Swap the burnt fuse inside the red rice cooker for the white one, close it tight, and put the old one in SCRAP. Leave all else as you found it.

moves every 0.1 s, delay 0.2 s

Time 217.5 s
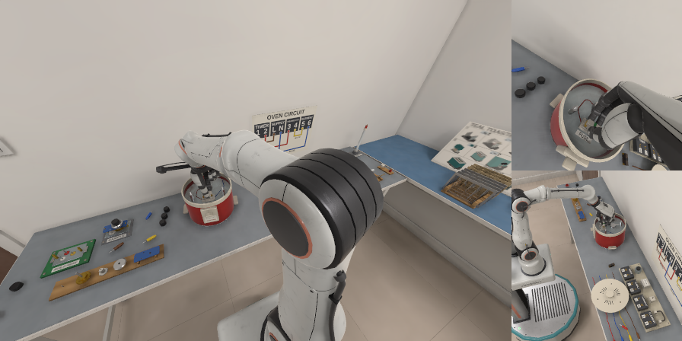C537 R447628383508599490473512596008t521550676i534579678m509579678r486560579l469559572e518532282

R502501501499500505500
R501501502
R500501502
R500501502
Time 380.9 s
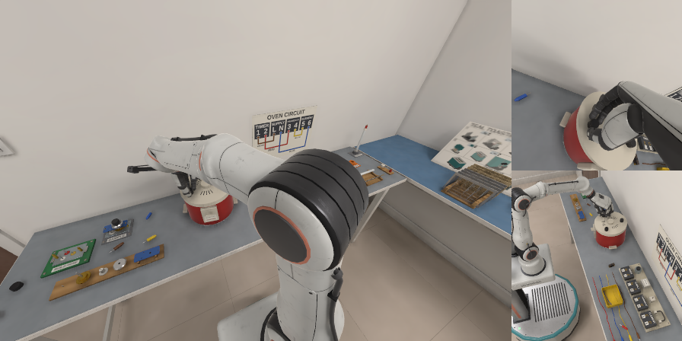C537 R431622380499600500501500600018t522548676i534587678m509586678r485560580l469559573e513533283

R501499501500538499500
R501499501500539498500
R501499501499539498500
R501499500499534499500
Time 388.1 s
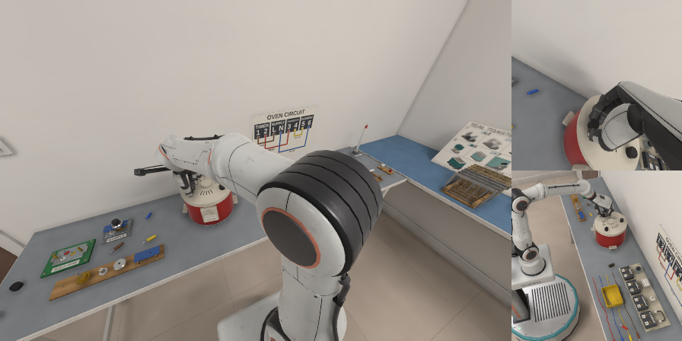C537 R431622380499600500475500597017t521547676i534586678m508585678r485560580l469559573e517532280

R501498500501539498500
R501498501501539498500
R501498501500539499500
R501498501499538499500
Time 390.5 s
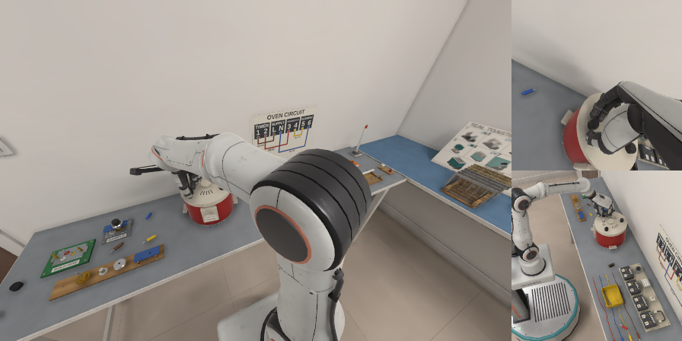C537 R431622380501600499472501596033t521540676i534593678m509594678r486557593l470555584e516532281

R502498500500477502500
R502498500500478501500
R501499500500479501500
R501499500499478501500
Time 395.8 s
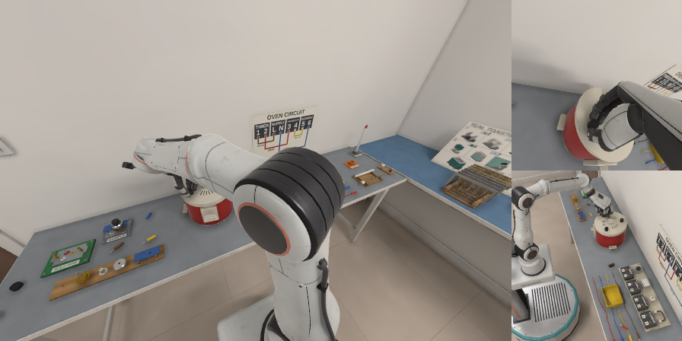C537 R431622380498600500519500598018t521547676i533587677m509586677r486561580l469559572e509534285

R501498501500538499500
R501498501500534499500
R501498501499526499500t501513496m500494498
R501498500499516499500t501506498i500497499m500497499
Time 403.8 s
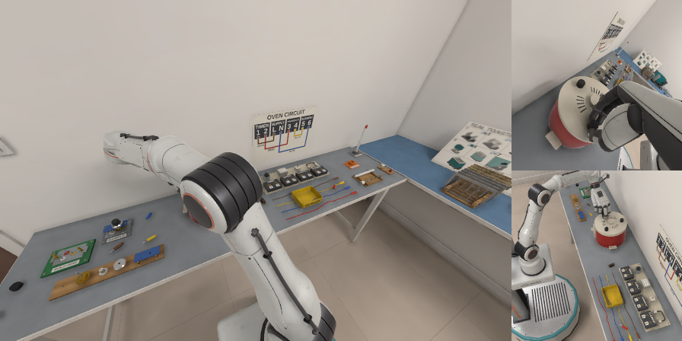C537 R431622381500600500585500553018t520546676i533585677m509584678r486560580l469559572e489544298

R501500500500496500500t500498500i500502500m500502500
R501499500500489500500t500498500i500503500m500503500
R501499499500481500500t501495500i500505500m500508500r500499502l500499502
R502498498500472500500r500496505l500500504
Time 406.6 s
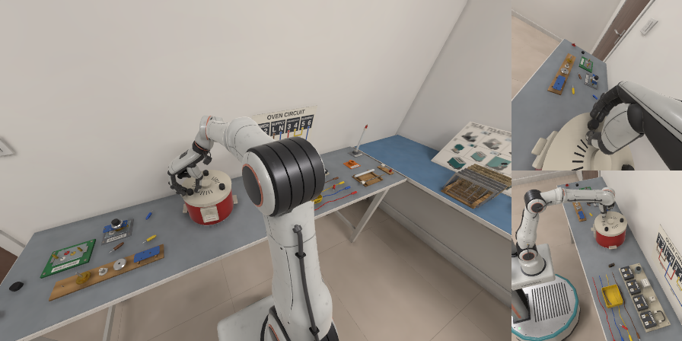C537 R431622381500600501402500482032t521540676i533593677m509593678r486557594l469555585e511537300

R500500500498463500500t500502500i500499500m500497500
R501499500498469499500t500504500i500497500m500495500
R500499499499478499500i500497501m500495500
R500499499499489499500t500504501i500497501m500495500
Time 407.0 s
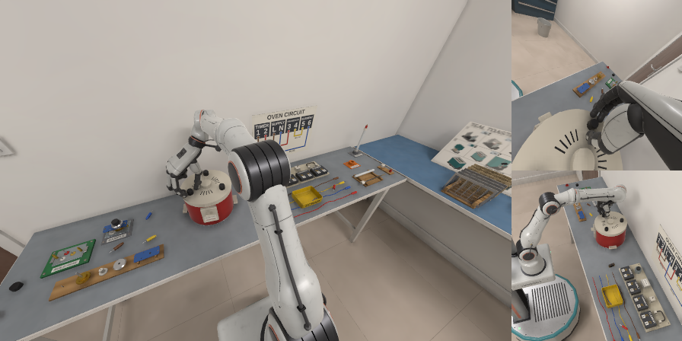C537 R431622381499600501426500433030t521541676i533593677m509591678r486557594l469555585e503546315

R501500499499496499500t500503500i500496500m500495500
Rt500504500i500494500m500499500
Rt500505500i500494500
Rt500504499i500499499m500497499l501500499
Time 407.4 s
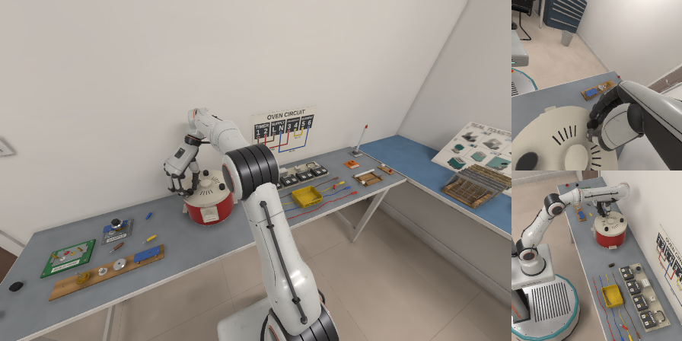C537 R431622381500600501437500422021t521545677i534588678m509586678r486557594l469555585e499551321

Rt501509497i499497498m500493498r500501497l501501497
Rt502515495i498494497m500491496r500500496l501501496
Rt501510497i499495498m500493497r500500496l501501496
R502499499500501500500t501512496i499494498r500500496l501501496
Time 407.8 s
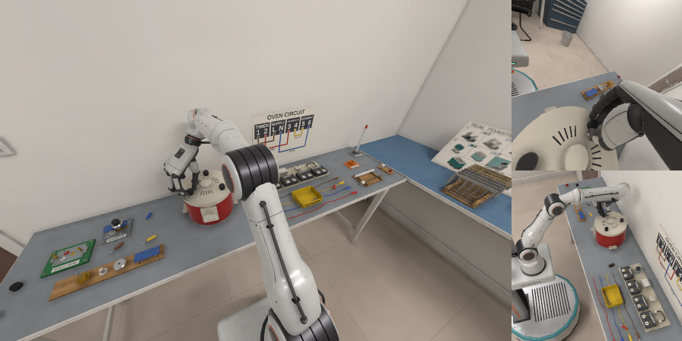C537 R431622381500600500437500422018t521547676i534587678m509586678r486557591l470556582e499552321

R502499499500507500500t502517495i499492498m499491497r500500496l501501497
R502499499500516500500t503520493i498490497m499489495r500500496l500501497
R502499499500527500500t503523493i498489497m499488495r499501496l500500497
R502499499500535500500t503526491i498488496m500487494r499501496l500501497
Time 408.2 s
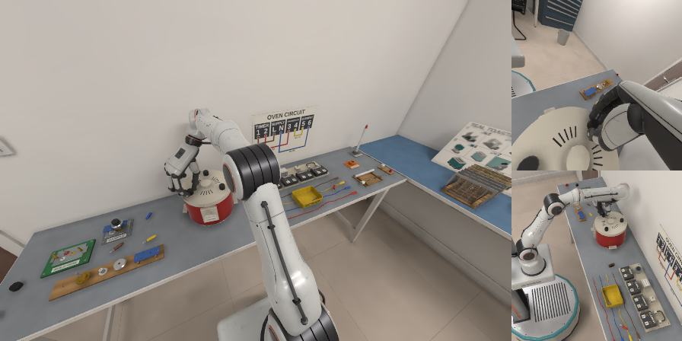C537 R431623381500600500432500427017t521547676i534586678m509585678r486557587l470557578e499551320

R502499498501538500500m500488495r500501496l500501497
R502500498502539501500t503525491r500501497l500501497
R502500497502539501500r500501497l500501498
R502500498501539500500
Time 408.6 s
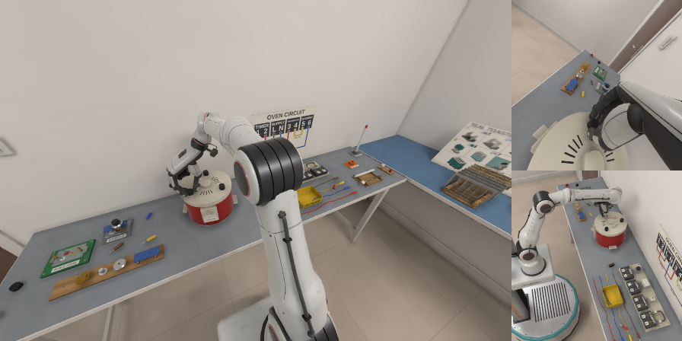C537 R431623381501600499405501470016t521548676i534586678m509585677r486558582l470558574e507542309

R501501498501537500500r499502499l500501499
R501501498502534500500
R501501498502531500500
R501501498501528499500
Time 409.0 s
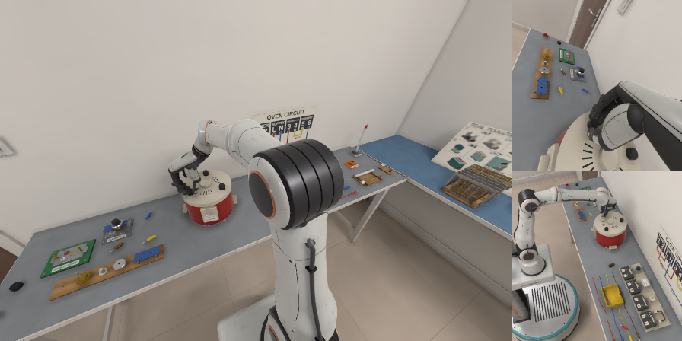C537 R431623381500600499403500525016t521548676i534586678m509585677r486560580l469560572e514535294

R501501498501526499500
R500502498501524499500
R500501499501519500500
R500501499501515500500
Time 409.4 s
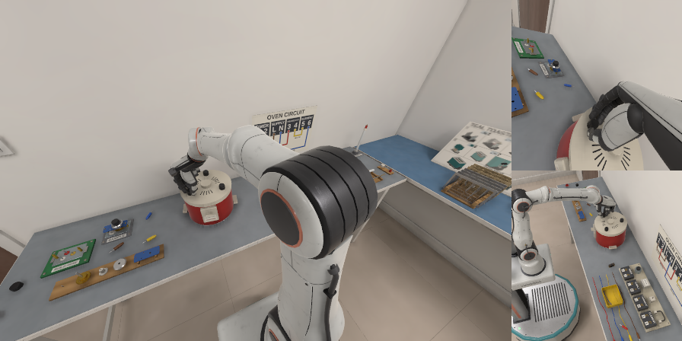C537 R431622381500600499424500565016t521548676i534586678m509585677r485560580l469560572e518532283

R500501499501512499500
R500501499501511499500
R500501499500512499500
R501501499500512500500
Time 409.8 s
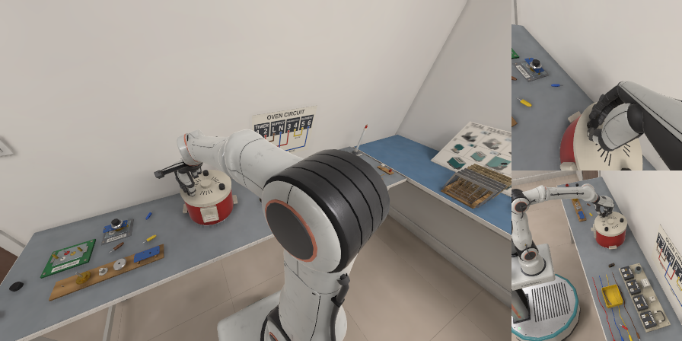C537 R431622381500600500438500579016t521548676i534586677m509584677r485560580l469560572e519532281

R501501500500512500500
R500501499500513499500
R500501499500514499500
R500501499500515499500
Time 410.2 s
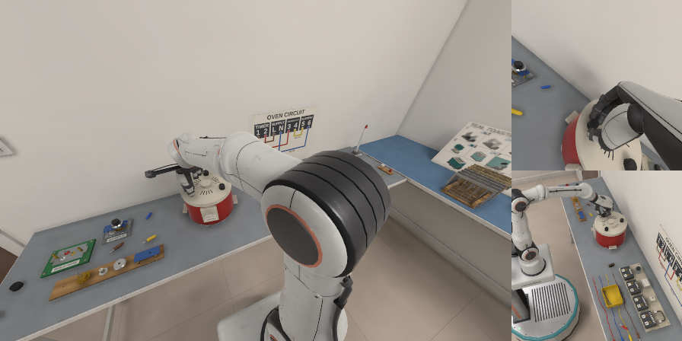C537 R431622381499600500452500588016t521548676i534586678m509584677r485560580l469560572e519532280

R501501499500516499500
R501501499500517499500
R501501500500518500500
R501501500500518500500
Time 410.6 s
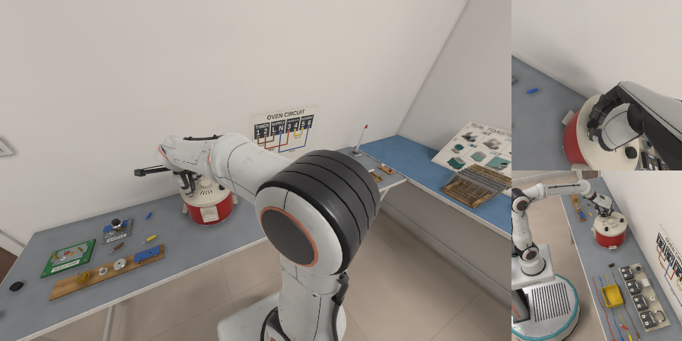C537 R431622381500600500476500597016t521548676i534586678m509585677r485560580l469560572e516532281

R501501500500518499500
R500501500500519499500
R500500500500519499500
R501500500500519499500
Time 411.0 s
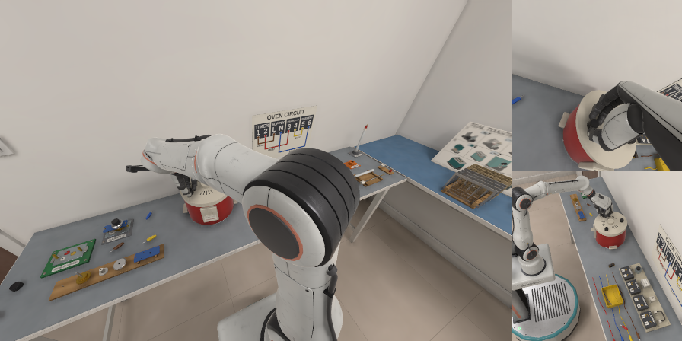C537 R431623381499600500503500600016t520548676i534586677m509585677r485560580l469560572e512533283

R501501500500518499500t505525491r500501499
R501500499500518500500
R501500499500519500500
R501501500499519499500
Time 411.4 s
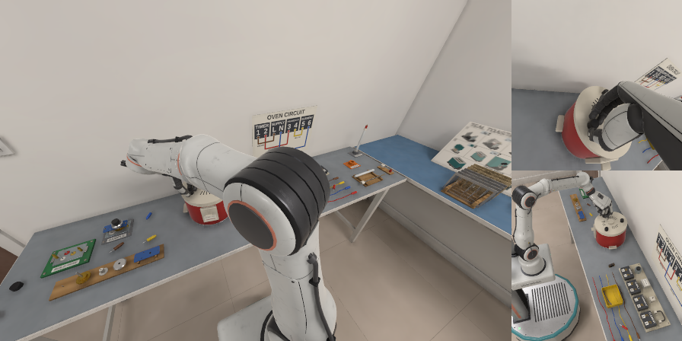C537 R431623381500600501526500597016t520548676i534586677m509585678r486561580l469560572e508534286

R501500500499514499500
R502500499500509500500t508525492i497488496
R502500499500507500500
R502500499499507500500
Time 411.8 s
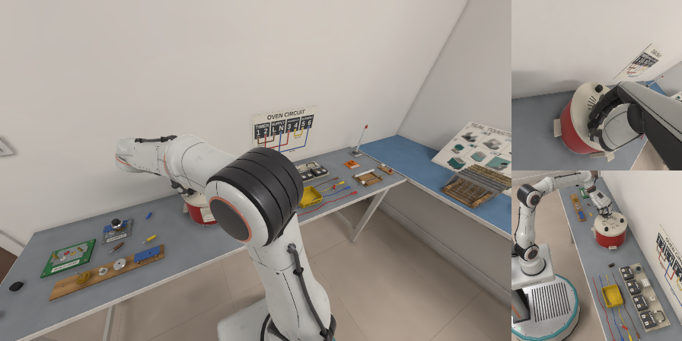C537 R430623381500600500547500588016t518548676i534586677m509586678r486561579l469560572e502537290

R501499499500498500500t510525491
hold
hold
hold
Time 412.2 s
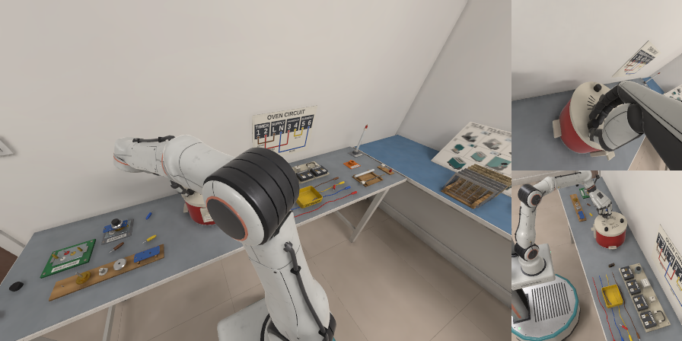C537 R430623381500600501549499587016t519548676i534586678m509585678r486561579l469560572e500537290

hold
Rt506517495i498492497m499491496
Rt501504499i500498499m500498499
R502499500t500499500i500501500m500501500
Rt500498500i500501500m500501500
Rt501498500i499502500m500502500
Rt501498500i500502500m500502500
Rt501495500i500506500m500506500r500499502l500499502
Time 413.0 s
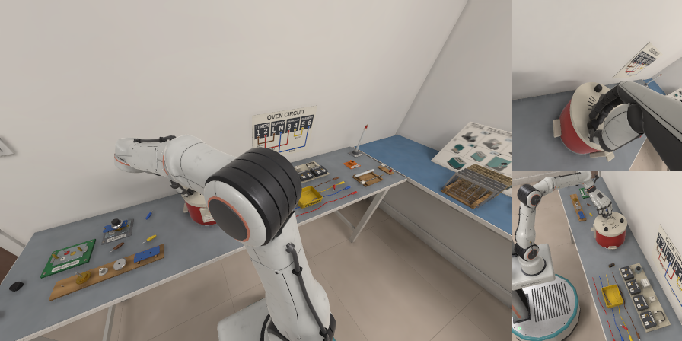C537 R431623381500600501549499587021t518546676i534588678m509587678r486561579l469560572e501537290

Rt502495500i500505500r501495505l501496504
Ri500502500r500497508l500498506
Rr500499505l502497505
Rr500500503l501499507
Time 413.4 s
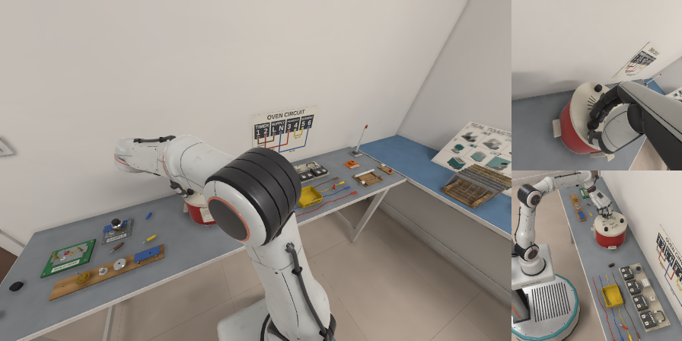C537 R431623381500600501549499587031t520541676i534593678m509592678r486559582l469558574e501537290

Rt501500501r500500503l501499506
Rl500501504
Rr500500503l500500502
Rr500500503
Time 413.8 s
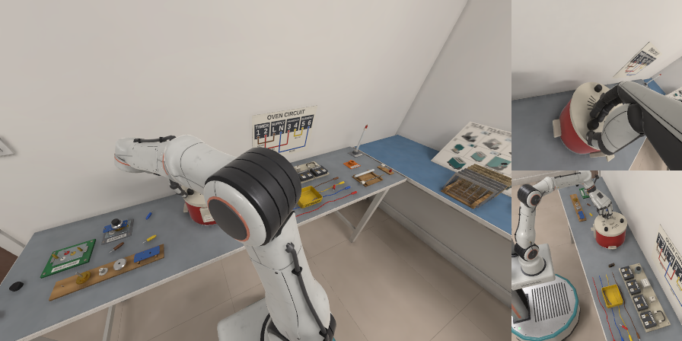C537 R431623381500600501549499587032t521540676i534593678m509593678r486557589l470555583e501537290

Rr500500503
Rr500500503
hold
hold
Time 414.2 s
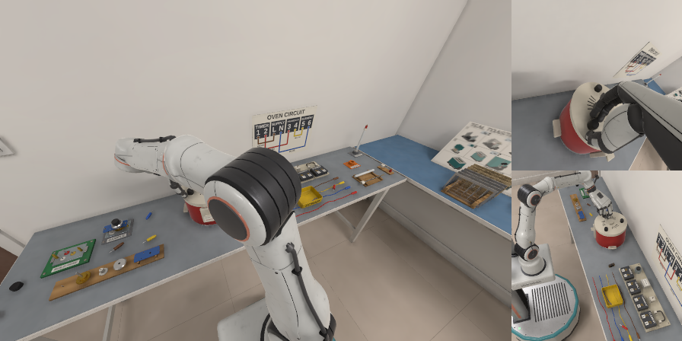C537 R431623381500600501549499587032t521540677i534593678m509593678r486557593l469555584e501537290

R501494499
R501487499t500502500i499498501m500497500
R503480500501501501500t500505499i499499500m500498499r500500499l501500500
R508477501t501513497i499495499m500494498r500501497l501501498
R521482503503503502500t499500500i500499500m500499500r499500500l501500500
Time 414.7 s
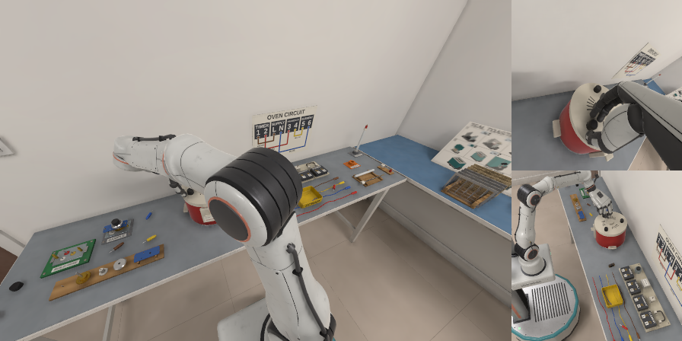C537 R431620381500600501549499587031t522540677i534592678m509593678r486557594l469555584e501537289

R534488505505505503500t499496501r500500501l500500501
R545493506506506503500m500502501
R552495508507507503500
R558499508509509504500
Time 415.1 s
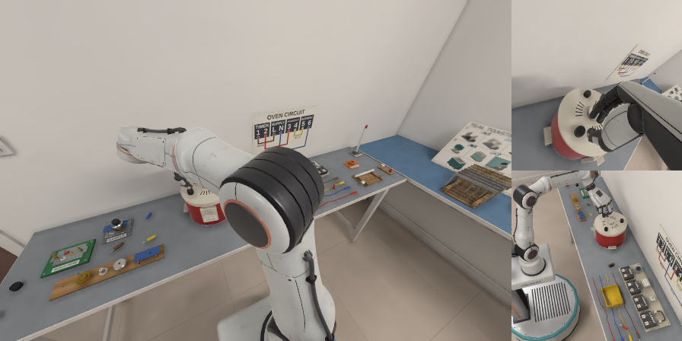C537 R438613382497600505553497585025t521544676i533590678m509590677r486557593l470555584e508534286

R562503509510510504500
R564507509511511505500
R563511509511511505500
R561516509510511505500
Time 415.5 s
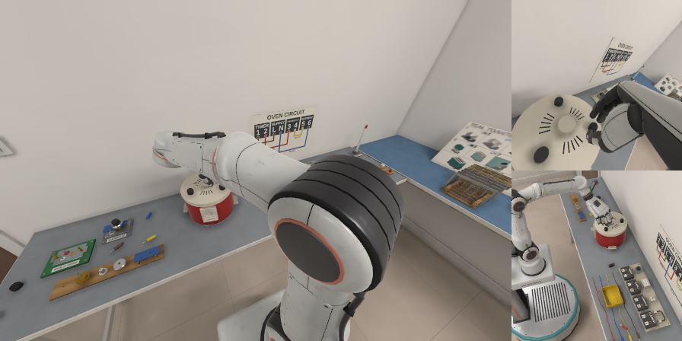C537 R462613387492598518563491577028t521542677i533591678m509591678r486557594l470556585e522531276

R560520509508512504500
R557526509506512504500
R555532509505512504500
R548540508503511503500
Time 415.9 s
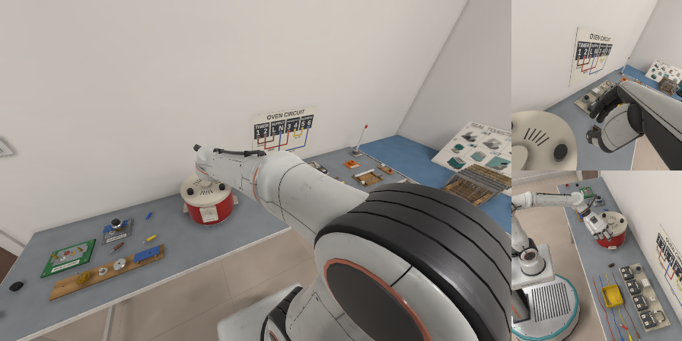C537 R490620393487593534577488563028t521542677i533591678m509591678r486557594l470556585e530531265

R540545507500510502500
R528546506497508501500
R519543504496505501500
R509535502496503500500
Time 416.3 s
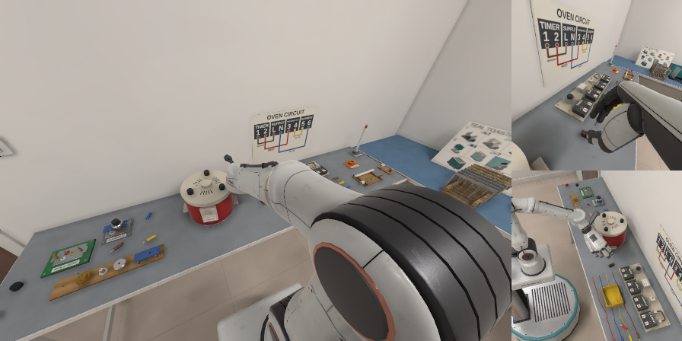C537 R508635396486591538585491552028t521542677i533591678m509591678r486557594l470556585e527531268

R504528501497502499500
R501519501498501499500
R500511500
R500505500
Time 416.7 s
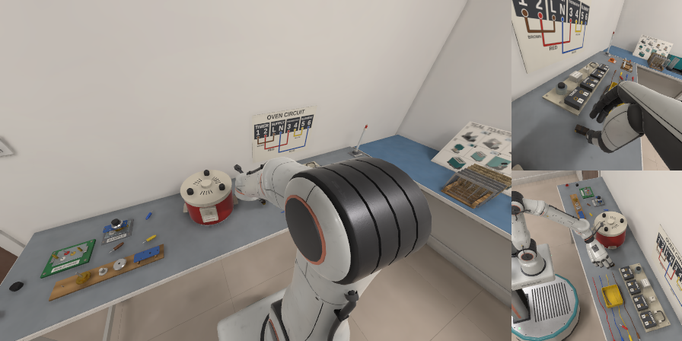C537 R513651397487593533587495548028t521542677i533591678m509591678r486557594l470556585e523532279

hold
hold
hold
hold
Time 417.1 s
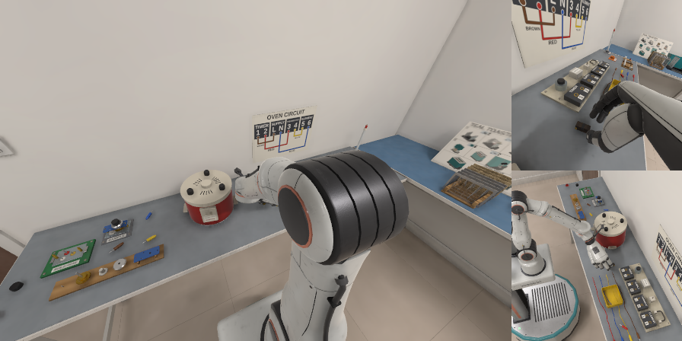C537 R513654397488594533587495548028t521542677i533591678m509591678r486557594l470556585e522532282

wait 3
R498501502
R497502505
R495503508
R494504510
R494507509
R496509507
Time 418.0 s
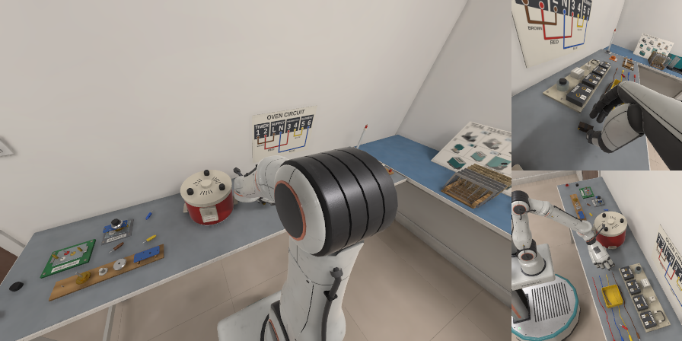C537 R511655400488594533587495548028t521542677i533591678m509591678r486557594l470556585e520533286

R498510503
R500508501
R501505499
R501502499
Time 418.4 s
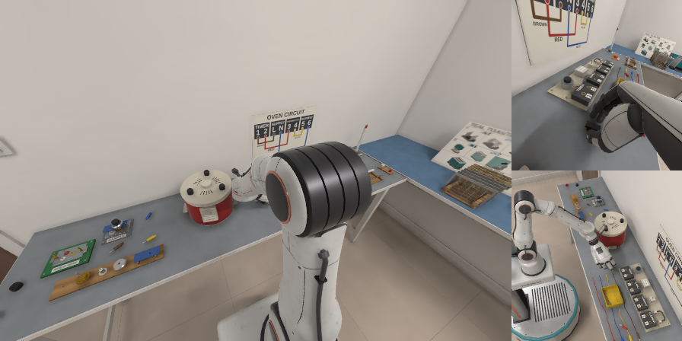C537 R510659402488594532587495548028t521542677i533591678m509591678r486557594l470556585e519533290

hold
hold
Rt500504500i500497500m500498500
Rt500506500i500494500m500495500
Rt500506500i500494500
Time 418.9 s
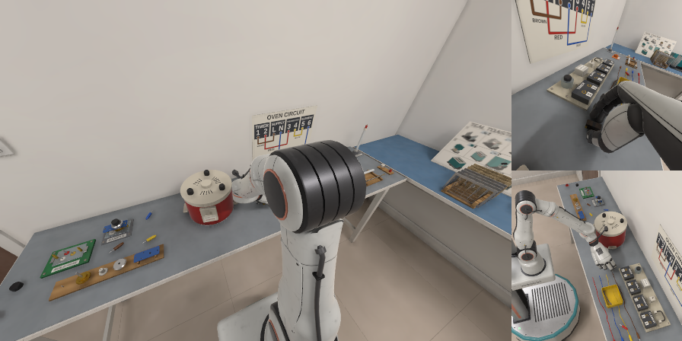C537 R510660402488594533587495548027t521542677i533590678m509591678r486557594l470556585e518534291

Rt500505500i500494500m500495500
Rt500505500i500494500m500495500
R500501500t500505500i500494500m500495500
Rt501500500i500498500m500494500
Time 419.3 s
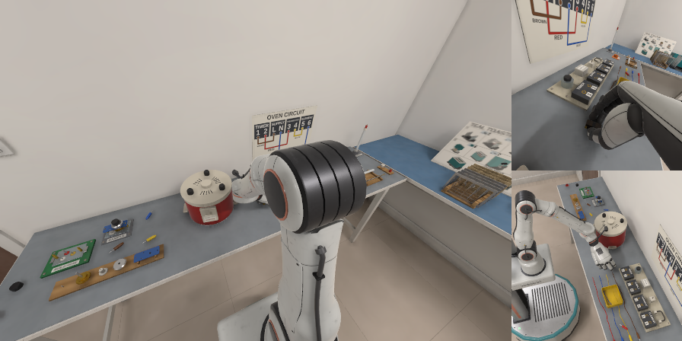C537 R510660402488594533587495548016t521548677i533584678m509587678r486557594l470556585e518534291

Rt501502499i500497499m500499499
Rt501509497i499495498m499497498r500500498l500500499
Rt501517495i499492497m499494497r500500496l501500496
Rt502520494i498490497m499491497r500500496
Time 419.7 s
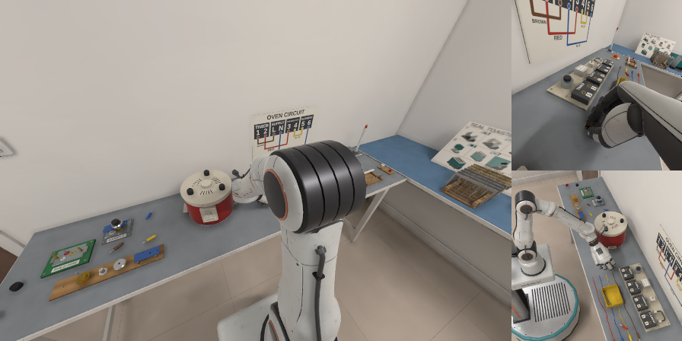C537 R510660403488594533587494548012t521549677i534581679m509584679r486557594l470556585e518534291

Rr500500496l501501496
Rt503518494i498490496r500500496l501501496
R500501499r499500496
Rr499501496l500501497
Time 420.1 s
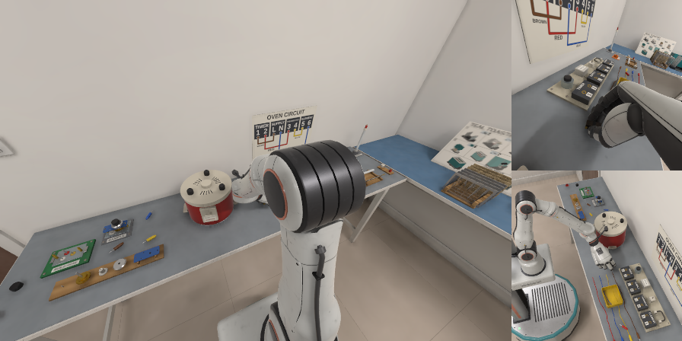C537 R510660403488594533587494548009t521552677i534580679m509584678r486557589l470556580e518534291

Rr500501496l500501497
hold
R500500499r500501496l500501497
R500496499
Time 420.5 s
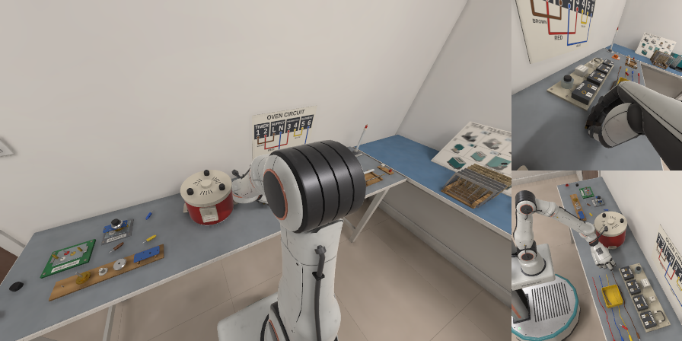C537 R510660403488594533587494548009t521552676i535580678m509584678r486558583l470558576e518534291

R500490499
R502481500501501501500t502512496i498492497m500494497r499502499l500501499
R506476500502503501500
R515475501503506501500i498493498r499502499
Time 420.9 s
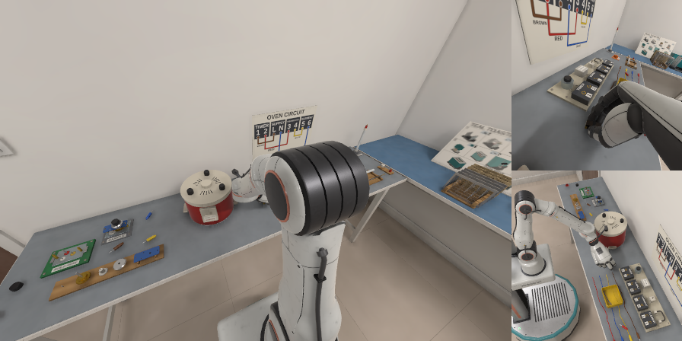C537 R510658402488594533588495548009t521552677i534580678m509583678r486558580l469559573e520533288

R525477502504508501500t502514496i498493498r500502499
R537480503503511501500m499495498
R545484504502515500500
R552488506500518499500t502516495i498491497m500494498
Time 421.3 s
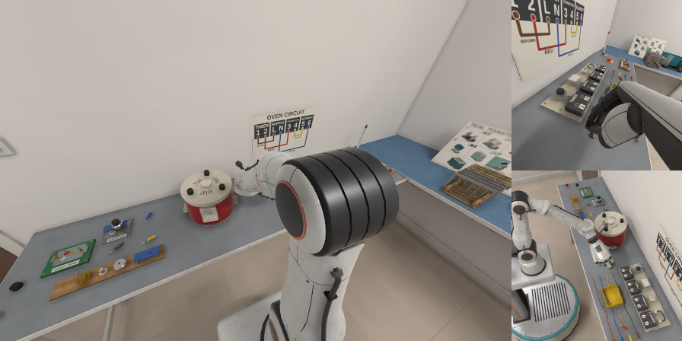C537 R516648403489592538591494541010t521551677i534580678m509583677r486560580l469560572e522532283

R556493506499520499500t502518494m500493497
R559497506498521500500t502519494i498490496
R558500507498520500500
R552503506498518499500t502518494
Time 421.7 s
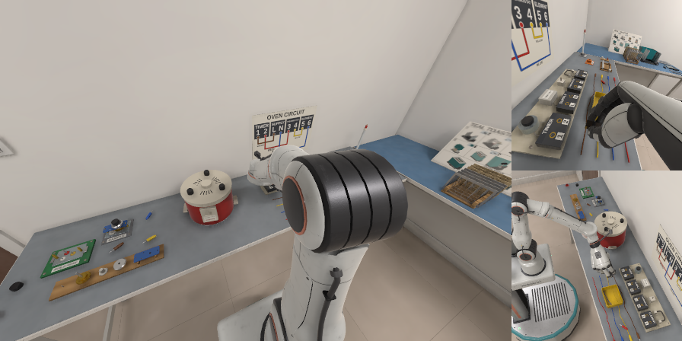C537 R538643406498592540598495518009t521551677i534580678m509583678r486561579l469559572e524532285

R543505505498515499500
R534508504498511499500
R525510503498508499500
R514510501
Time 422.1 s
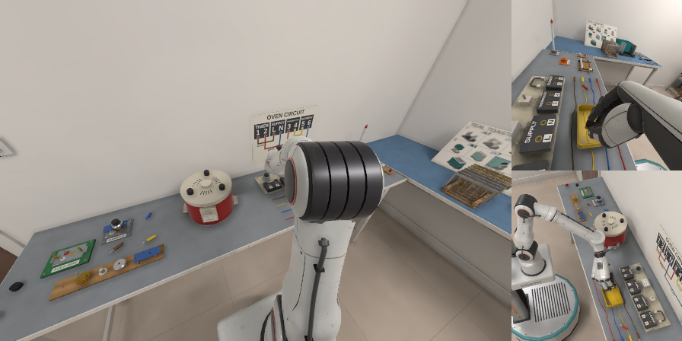C537 R560644408506593536600496492009t521551676i534580678m509583678r486561579l469559572e525534295

R505508500499502499500
R501504500t502513496i499493498m499495498
hold
hold
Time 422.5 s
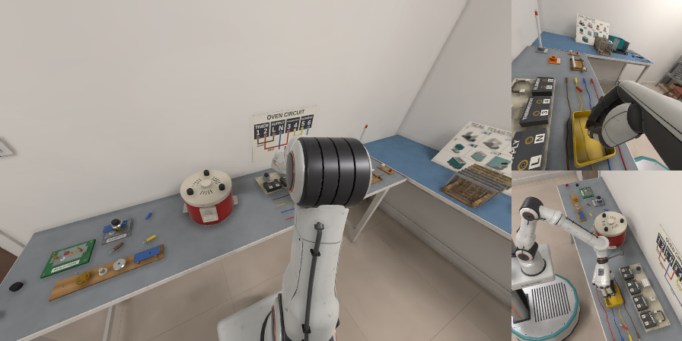C537 R568648409509594533599496485009t521551676i534580678m509583678r486561579l469559572e527536301

Rm500495498
hold
R498502501
R496505503
R496509503
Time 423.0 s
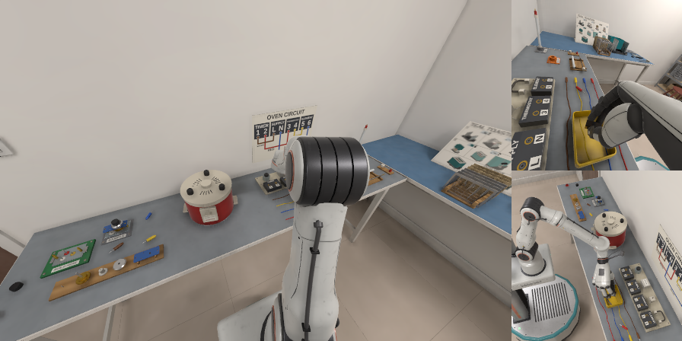C537 R568649409510594533599495485009t521551677i534580678m509583678r486561579l469559572e527536301

R498513501
R499516500501500500500
R500516499
R500513499
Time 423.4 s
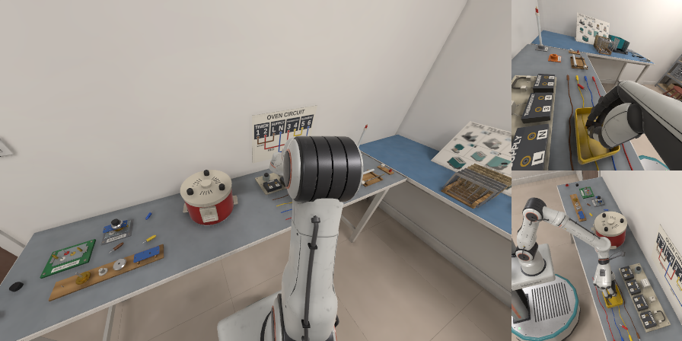C537 R566653410510594533599495485009t521551677i534580678m509583678r486561579l469559572e526538305

R500510499
R500507499
R500503499
R500501499
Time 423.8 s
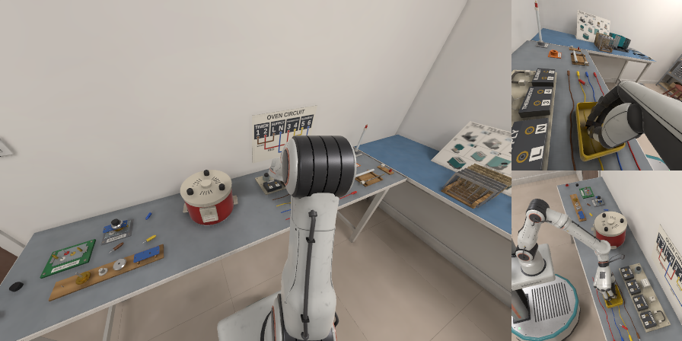C537 R566659410510594533599495485009t521551677i534580678m509583678r486561579l469559572e526539308

Rt501515496i498491497
Rt502517495i497490497m500494498
Rt502518494i497490496m500493497
Rt501514496i498492497m500495498
Rt500505499i500497499m499498499
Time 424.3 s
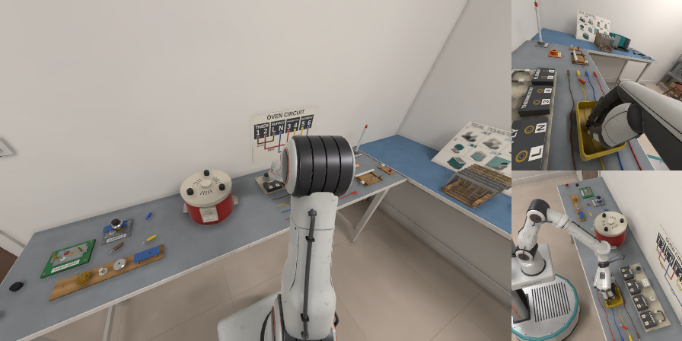C537 R566659411510594533599495484009t521551677i534580679m509583678r486561579l469559572e526539308

R500500499t500499500i501500500m500501500
R500499499t500499500i500501500
Rt500498500i500502500m500502500
R500499499t500498500i500503500m500503500
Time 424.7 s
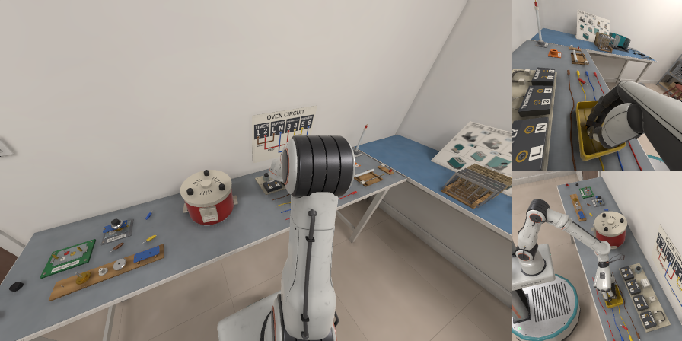C537 R566659411510594533599495484012t521550677i534581679m509584678r486561579l469559572e526539308

R500498499t500495500i500507500m500506500r500499502l500499502
Rt500495500i500507500m500505500l500500504
Rm500502500r500497508l500499505
Rr500498505l501497508
